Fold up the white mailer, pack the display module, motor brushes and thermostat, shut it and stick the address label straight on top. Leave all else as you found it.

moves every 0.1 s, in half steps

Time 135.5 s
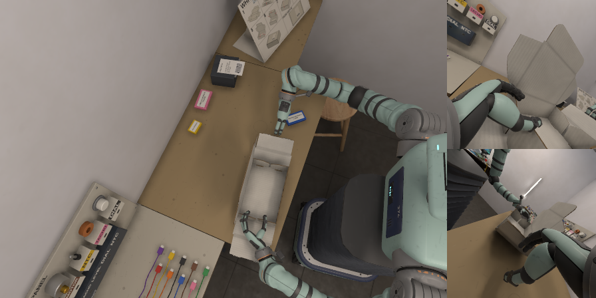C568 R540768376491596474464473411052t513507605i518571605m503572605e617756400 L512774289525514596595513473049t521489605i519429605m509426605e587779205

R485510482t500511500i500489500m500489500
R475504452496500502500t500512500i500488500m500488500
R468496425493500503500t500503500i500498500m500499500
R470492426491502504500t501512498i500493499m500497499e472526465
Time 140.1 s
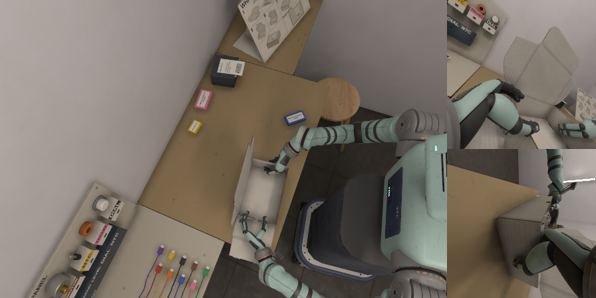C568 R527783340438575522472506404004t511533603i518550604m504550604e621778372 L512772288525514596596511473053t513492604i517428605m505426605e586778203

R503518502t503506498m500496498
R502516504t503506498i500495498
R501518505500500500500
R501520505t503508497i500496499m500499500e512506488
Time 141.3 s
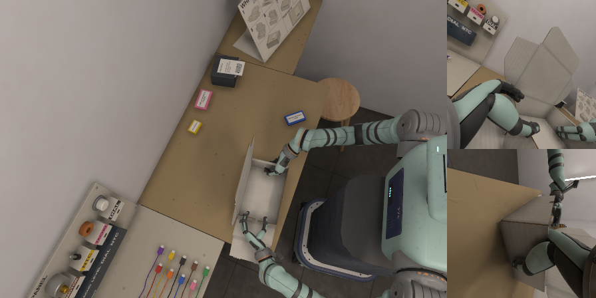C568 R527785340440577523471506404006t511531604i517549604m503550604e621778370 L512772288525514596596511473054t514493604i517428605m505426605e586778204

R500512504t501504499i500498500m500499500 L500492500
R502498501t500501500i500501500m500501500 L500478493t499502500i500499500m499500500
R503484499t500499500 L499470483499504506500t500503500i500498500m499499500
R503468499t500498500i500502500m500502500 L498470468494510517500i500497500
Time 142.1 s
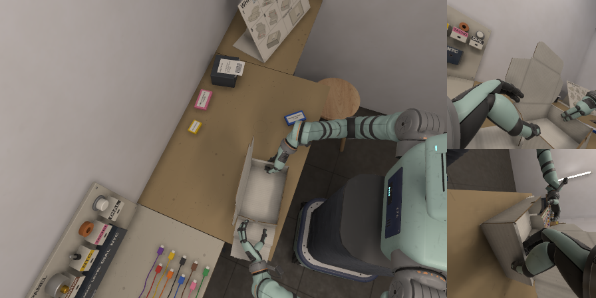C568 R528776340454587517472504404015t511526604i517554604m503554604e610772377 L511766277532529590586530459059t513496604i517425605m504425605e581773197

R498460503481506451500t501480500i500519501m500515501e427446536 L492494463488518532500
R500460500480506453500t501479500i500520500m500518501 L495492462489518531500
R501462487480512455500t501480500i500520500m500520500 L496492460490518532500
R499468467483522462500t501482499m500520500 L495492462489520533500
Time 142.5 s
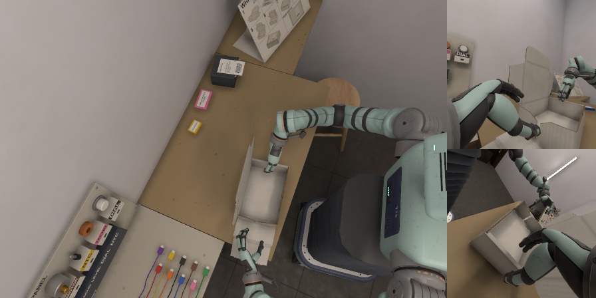C568 R528768339488599505466501406061t512503605i517578606m503575606e596760384 L509766268535544582571545445059t513496604i517425605m504425605e576770193

R496480444489532472500t500487499i500508500m500514500 L494494464488518532500
R496492418495544485500t500492499i500505499e472506462 L495498466489518531500
R498514415499544497500 L495504469489518531500
R501540436500534500500 L495510474488518532500
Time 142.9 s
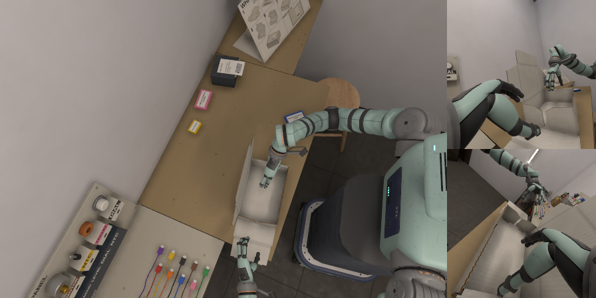C568 R527767323503600502441503419081t513490603i517588605m503589606e590759378 L507766260533560573550555433059t513496604i517425605m504425605e571765191

R505560461500522500500 L492516481489518533500
R506572478499514502500 L494524487490518532500
R506566490499508502500 L495528490488518532500
R505546499e526526480 L493528489488518532500
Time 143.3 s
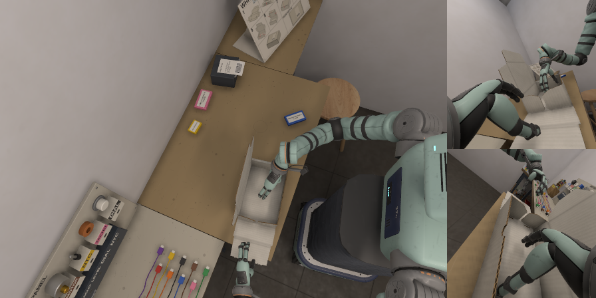C568 R528782317503600501431503427081t513489603i517589604m503589606e596768371 L505772256526573563526558423059t513496604i517425605m504425605e567763192

R504530500 L494528487488518532500
R503522499 L494528487488518532500
R502516501 L494528487488518532500
R503514502m500501500 L496528488489516531500
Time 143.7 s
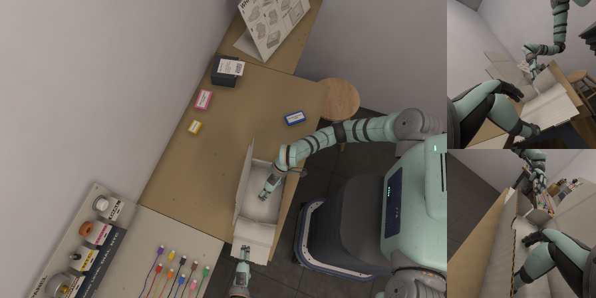C568 R528786317502600500431502428081t513489603i517589604m503589605e599770370 L503779253515583553500554416059t513496604i517425605m504425605e564762194

R502514501 L495522492490512524500
R499514502 L495510497496506511500
Rm501501501
hold
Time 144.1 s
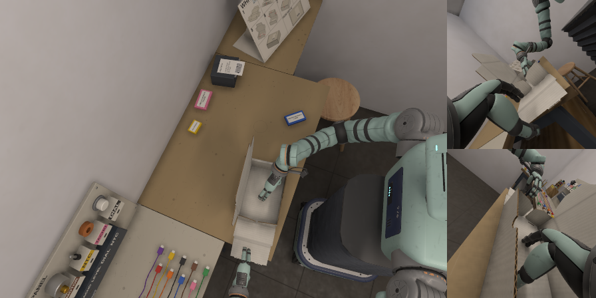C568 R528787317500600499431500428081t513489603i517589604m503589604e600771370 L502783251509587549490550414059t513496604i517425605m504425605e563762195

hold
Rm500502502
R502512501
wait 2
Rm501502502
hold
Rm501503502
hold
Lt500498500i500501500m500501500
L505508503t500497500
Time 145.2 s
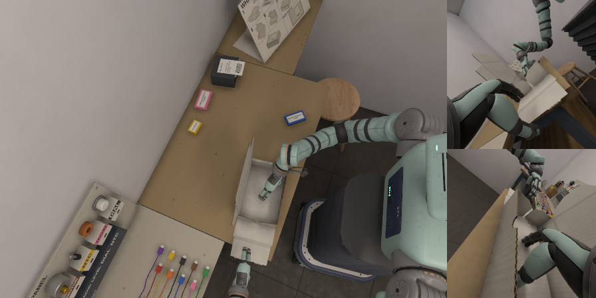C568 R528787317500600499431499428081t513489603i517589604m504589606e600771370 L502783251509587549490550414059t513496604i517425605m504425605e563762195

L509522508503498499500t500489500i500506500m500503500
L511524513504498500500t500498500i500503500
Rm500504500 L509518520504498500500t500491500i500506500m500503500
L505508522503500499500t500503500i501500500m500501500
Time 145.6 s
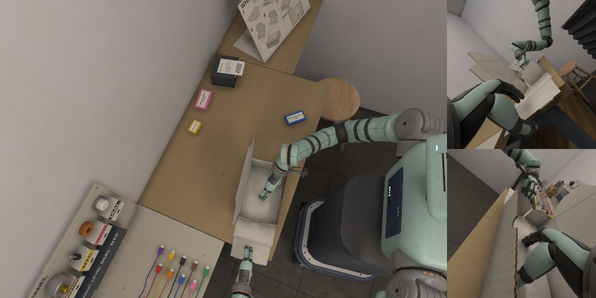C568 R528787317500600499431499428081t513489603i517589604m504589606e600771370 L504787254508585552491552415049t513490604i517429605m504428605e566765197

L505498522i500499500
L506488520497500501500i500498500
L504476516492500502500
L502466513487500502500t500501500
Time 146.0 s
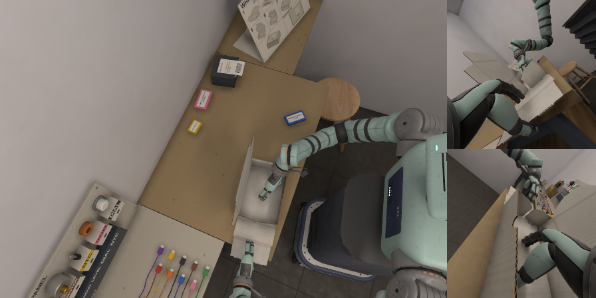C568 R528787317500600499431499428081t513489603i517589604m503589605e600771370 L505785259508587549490550414052t513493604i518429605m504428605e565766198

L501462514483500501500e486488496
L503462518483500501500
L506464525486500501500
L508460533490500501500t500497500
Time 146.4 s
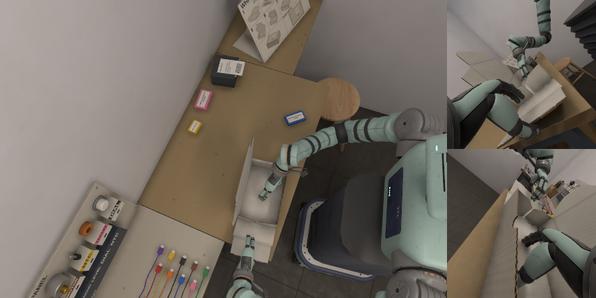C568 R528787317500600499431499428081t513489603i517589604m503589605e600771370 L506778262507592538490539408055t512496604i518429605m504428605e562763196

Rm501505500 L508454540495502501500
L511448548497502501500t500494501
L514444558
L517446569t500495501
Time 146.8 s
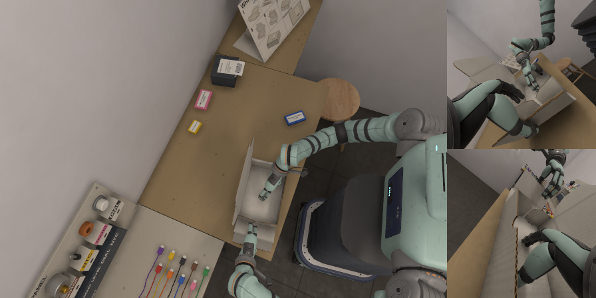C568 R528787317500600499431499428081t513489603i517589604m504589605e600771370 L508767272506594535489535407053t512494605i518429605m504428605e556759198

L520454575
L521468578e481502547
L521480578t501497500e485508552
L521494573e491510550
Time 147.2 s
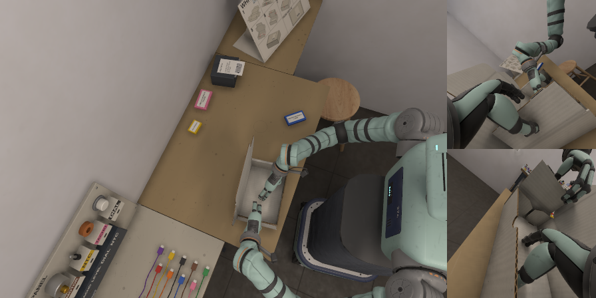C568 R528787317500600499431499428081t513489603i517589604m504590605e600771370 L513759289506594535489535407051t513492605i518429605m504428605e551758208

L519506565
L508494519
Rm500505501 L497474458500502500500t501495499
L489468421500504500500
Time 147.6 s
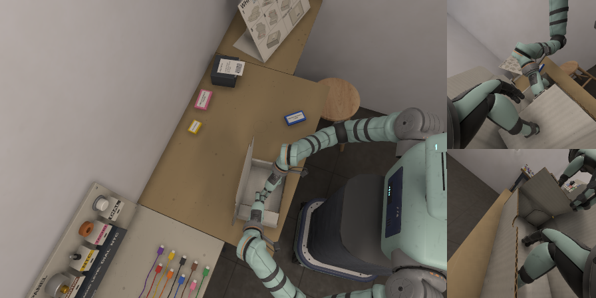C568 R528787317500600499431499428081t513489603i517589604m504590605e600771370 L515758293507594534488535407052t513493605i518429605m504428605e550758210

L484470411501504498500
L479480410500504500500e507480446
L477492411e511484451
L475500410498502499500t500502501e513482452
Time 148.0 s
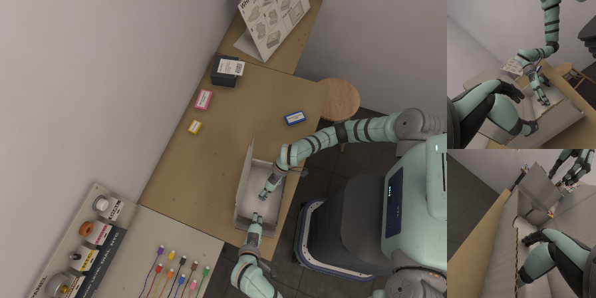C568 R528787317500600499431499428081t513489603i517589604m503590605e600771370 L511753274507594534486535407049t513490604i518429605m504428605e552753197

L473506409496500500500e513480454
L475516410495500501500t500503500e516484458
L478526417493500500500e516488465
L483548436491500499500t500501500
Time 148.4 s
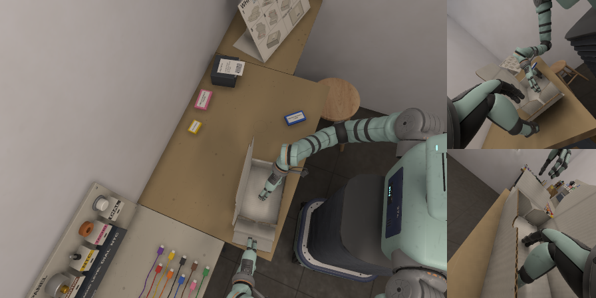C568 R528787317500600499431499428081t513489603i517589604m503590605e600771370 L506757255507595531486532406052t513493604i518429605m504428605e555750188

Rm500505500 L489568461490500501500
L495556481
L500524493
hold
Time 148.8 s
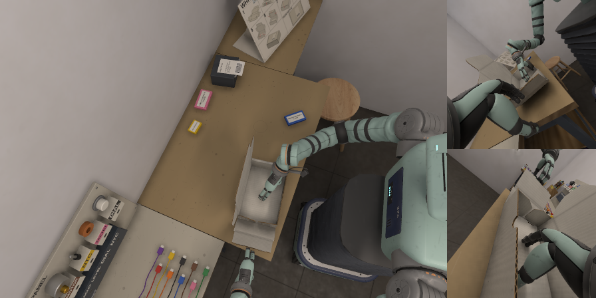C568 R528787317500600499431499428081t513489603i517589604m503590605e600771370 L505768249507596527486528405052t513493605i518429605m504428605e559753187

hold
hold
Rm500505500
L497498501
hold
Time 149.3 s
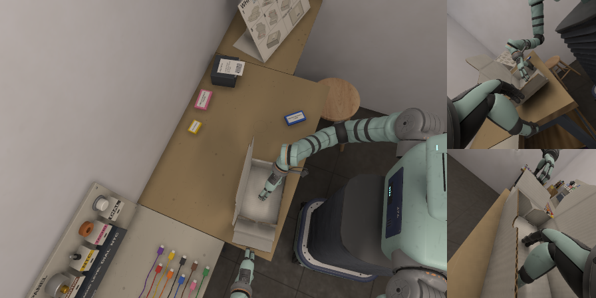C568 R528787317500600499431499428081t513489603i517589604m503590605e600771370 L504768249506596527486528405052t513493605i518429605m504428605e558753187

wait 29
Rm501506500
hold
hold
hold
hold
hold
hold
Rm500505500
hold
hold
hold
hold
hold
hold
hold
hold
hold
hold
hold
hold
hold
hold
hold
hold
hold
hold
hold
hold
hold
hold
hold
hold
hold
L493506503t500499500i500501500m500501500
Rm500505501 L492512514t500494500i500507500m500507500
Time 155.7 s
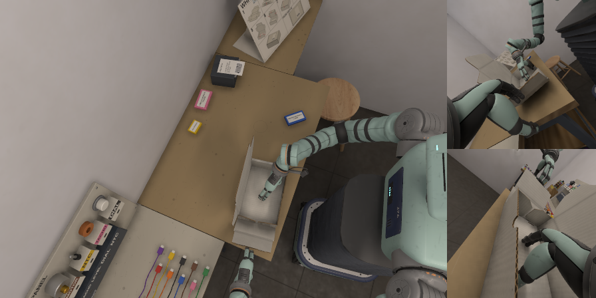C568 R528787317500600499431499428081t513489603i517589604m503590605e600771370 L504769250507596527486528405052t513493605i518429605m504429605e558753188

L503506549503500499500t500488500i500512500m500512500
L516498582507500500500t500488500i500512500m500512500
L516490582510500499500t500498500i500502500m500501500e494526545
Rm500506500 L511486567513500498500t501488498i500507499m500504499
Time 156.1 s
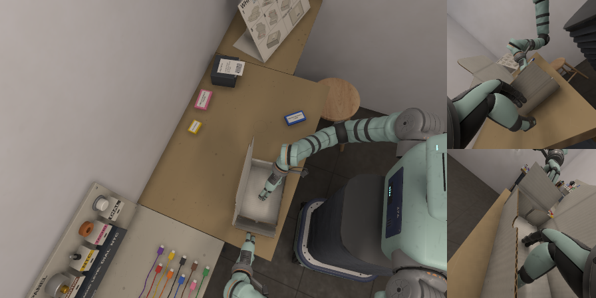C568 R528787317500600499431499428081t513489603i517589604m503590606e600771370 L506769264507595531486532406030t513483605i518440605m504440605e556757196

L513484564514500497500t502478494i500514496m500507498
L515486568515500498500t503471490i499520494m500511497
R500514500 L516494566517500499500t502478492m500510498
L516502559517502499500t498514504i500490503m500496502
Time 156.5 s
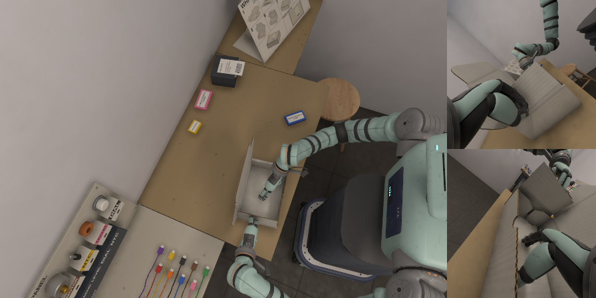C568 R528787317500600499431499428081t513489603i517589604m503590606e600771370 L509766280509590543486544411000t514461599i517453602m504450602e556761204

L510510546513506498500m500491503
L506516532505508499500m500489503
L504516524490510501500m499491503
L505518519474510508500i501493501m499492502
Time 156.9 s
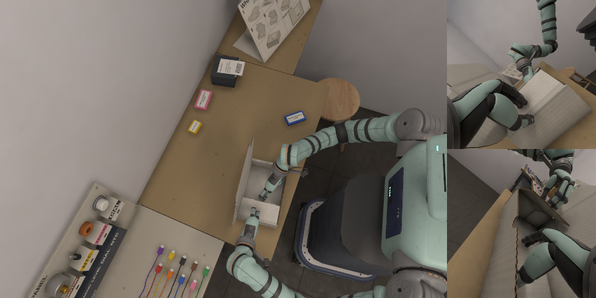C568 R528787317500600499431499428081t513489603i517589604m503590606e600771370 L511769287511590541480543412023t512479604i517444605m503442605e555763210

Rm500506499 L505520515468502523500i501494501e488492509
L505524510465496539500i500498500e502506504
L508528507468494553500e516516500
L510530503473494561500i500501501m500503500e533528499
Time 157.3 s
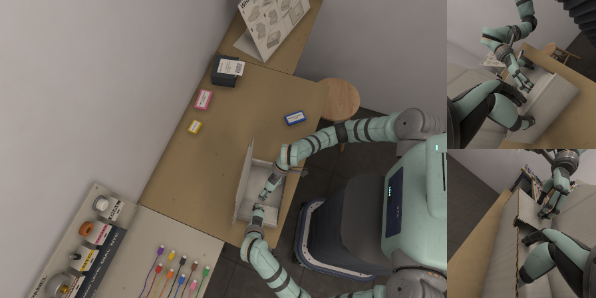C568 R528787317500600499431499428081t513489603i517589604m503591605e600771370 L511775288480596518474512404030t512481605i517440605m503437606e555763210

L511532502480496560500t501497500i500501500m501502499
L509534501487498560500t501492498i500504499m501504498
Rm500504501 L505532499492502556500t501491498i500505498
L504526498495504546500t501490498i500505499m500502499
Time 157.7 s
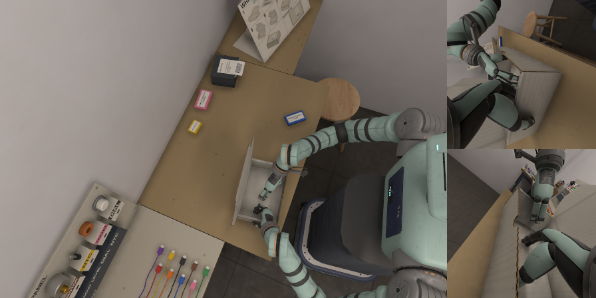C568 R529787317500600499431499428081t513489603i517589604m503591605e600771370 L512781288441580509474492404026t512480604i517442604m504441604e567771210

Rm500503501 L504516498500502528500t501490498m500502500
Lt502489498i500504500
Lt503488498m500502500
Lt503487497i500505499
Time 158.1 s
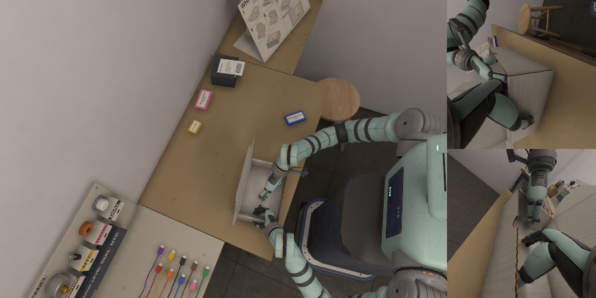C568 R528787317500600499431499428081t513489603i517589604m503590605e600771370 L512781288435575510474490404023t511478604i517444605m504443605e572774209

Lt503486497i500505499m500502500
Lt503490498i500503500m500501500
L499502502t503493499i500501500m500499500
Lt502495499i501500500
Rm501504501 Lt502496499i500499500m500498500
hold
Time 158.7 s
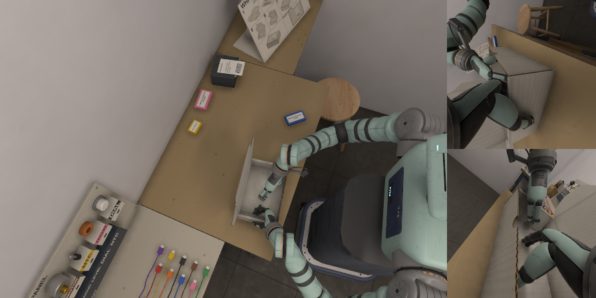C568 R528787317500600499431499428081t513489603i517589604m503590605e600771370 L512782288435575510474490404024t512479604i518443605m504442604e571774209

Lt502496499i500499500
Lt502497500m500499501
Lt502495500i500501500
Lt502491498i500504499m500501500
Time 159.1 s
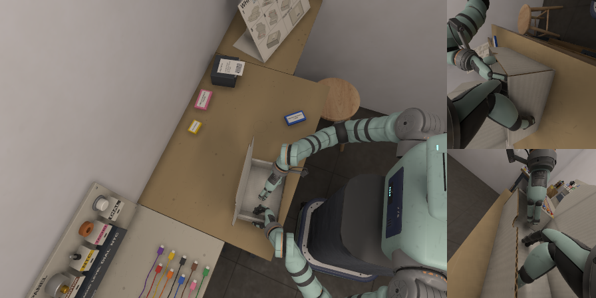C568 R528787317500600499431499428081t513489603i517589604m504590605e600771370 L512782288435575510474490404026t512480605i517441605m504441605e571774209

L496500495498500499500t502481495i500510498m500505499
L492498493t503473490i500516495m500508497
Rm500503500 L494496494
L496496495t503475490i499518494m500505498
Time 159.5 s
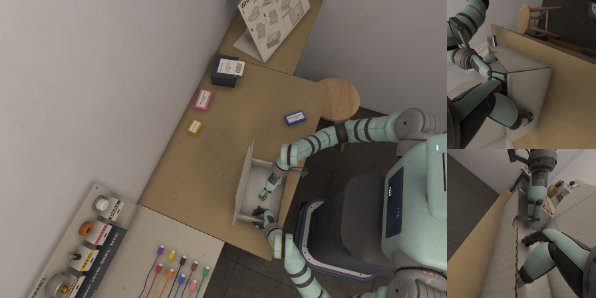C568 R528787317500600499431499428081t513489603i517589604m504590605e600771370 L511781287435575509474489404017t514474604i518443605m504446604e571773209

L496498495i499518494m500505498
L497498493499500502500t502475490i499519493m500506498
Lt502475489i499520493e503502502
L499498495
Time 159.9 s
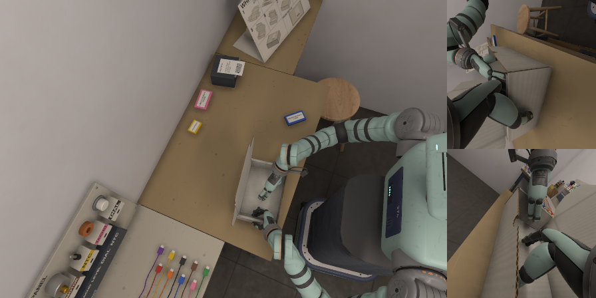C568 R528787317500600499431499428081t513489603i517589604m504591605e600771370 L511781287435575509474489404015t514473604i518443605m503446604e571773208

hold
Rm500501502 Lt502476490i499519493m501507498
hold
Rm500501502
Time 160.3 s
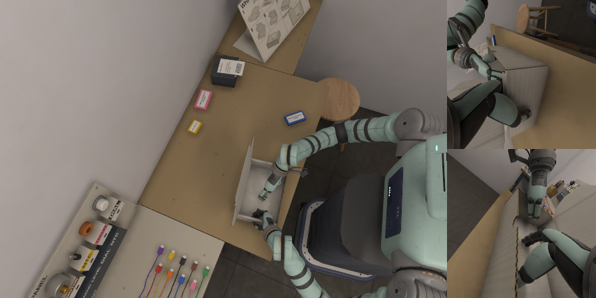C568 R528787317500600499431499428081t513489603i517589604m503590605e600771370 L510782286434575509474489404004t514468603i517451603m504451603e571773208

Lt501478490i500513495m500505499
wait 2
Rm500501501
Lt501479490i500512495m500504498
L503502502507502497500t500484493i500509497m500502499
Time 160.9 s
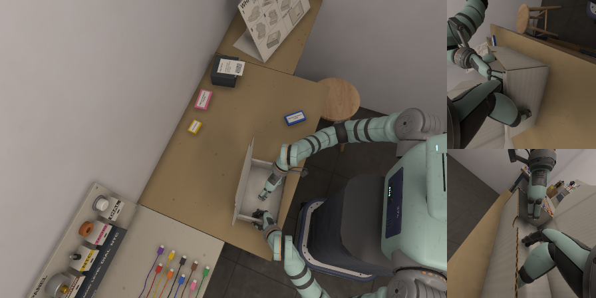C568 R528787317500600499431499428081t513489603i517589604m503590605e600771370 L511782286435575509474489404004t513468603i517451603m504451603e571773208

L504508500512500496500t500487495i500507498m500501499
L504512500509500496500t500489496i500506498
L503516502t501490497i501505499m500501500
L501518503t503491497i501504499
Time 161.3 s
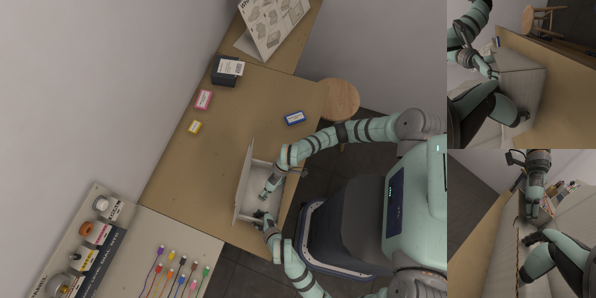C568 R528787317500600499431499428081t513489603i517589604m503590605e600771370 L511783286436575514474495404006t509469603i517452604m504451603e574774207

Rm501500500 L501516503i500503499m500500501
L502514501t504491497i500502499
L502516501t505491498m500499500
L500518500
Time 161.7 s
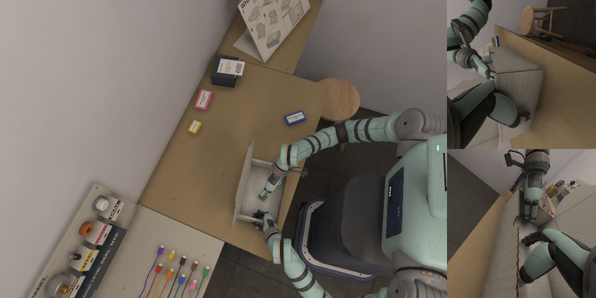C568 R528787317500600499431499428081t513489603i517589604m503591604e600771369 L511785286437576513474495404007t510470604i518452604m504450604e574774207

Rm501499502 L499520502
Lt503491497
hold
Rm502498502
hold
Rm502497502
Lm500499500
Li500501500
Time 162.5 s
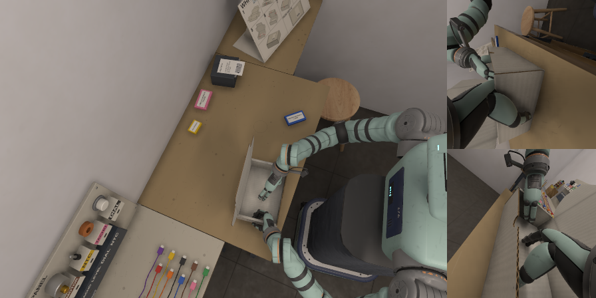C568 R528787317500600499431499428081t513489603i517589604m503591605e600771370 L512785286438577513474495404007t510471604i518452604m504450604e574774207

hold
Rm502496503
hold
hold
hold
Rm502496502
hold
hold
hold
Rm502495501
hold
hold
hold
hold
Rm502495502
hold
Rm502494502
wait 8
Rm502493502
L498512499t502493498
L500502500t501498500i500501500
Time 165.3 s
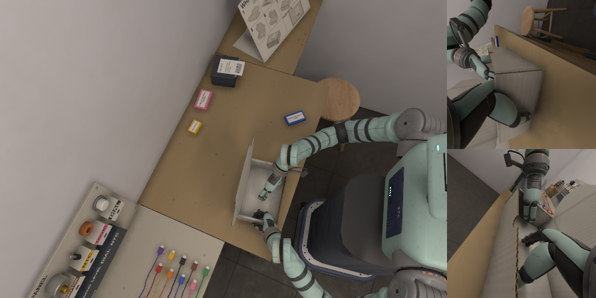C568 R528787317500600499431499428081t513489603i517589604m503590605e600771369 L512785286437577513474495404008t510471604i518452604m504449604e574774207

Rm502493503 L500488500t500501500i500499500m500499500
L500472500t500502500i500499500m500498500e496500502
L500462500501500498500t499502500i500498500m500497500
L497460501497500477500t499503500i500497500m500497500
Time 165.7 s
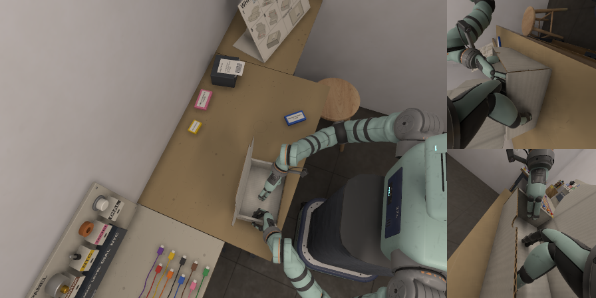C568 R528787317500600499431499428081t513489603i517589604m504589605e600771370 L511780286438577513474495404011t511473604i518450604m504447604e572774207

Rm501494502 L494464499494498456500t500507500i500493501m500493501
L492466498493496449500t501513500i500486501m500488501
L491466495493496446500t502517500i500482501m500484501
L491466492493498446500t502514500i500485500m500487500
